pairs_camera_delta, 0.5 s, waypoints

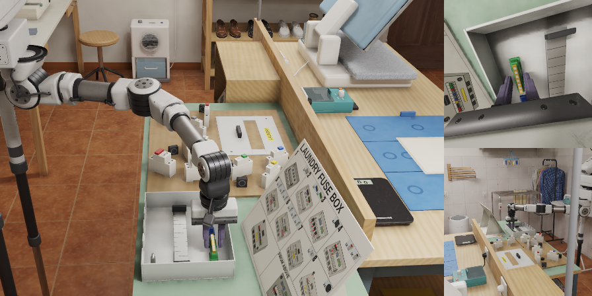R -22 238 1283, -2 87 49, -99 3 -10, 24. Base. Camera 881, 4 -87 -50

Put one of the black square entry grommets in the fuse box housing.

position x=+0 y=-9 z=-6 rotation rx=+0.1 ry=+0.0 rz=+0.1 | base forward=+0 left=+0 turn_left=+0.0
